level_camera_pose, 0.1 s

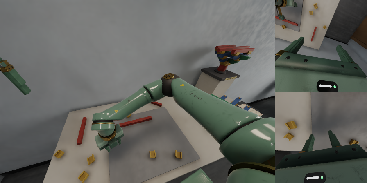R -120 503 199, 2 100 1, 83 -2 56, 48. L -389 163 194, 0 100 0, -92 0 -39, 110. Base. Head -23 38. Camera 603, 0 62 79, 100 0 0
R470626300502600501583498556048 L403541299500600500408500461110 B500500500 E500500

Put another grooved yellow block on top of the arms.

R457629296501600501583498556048
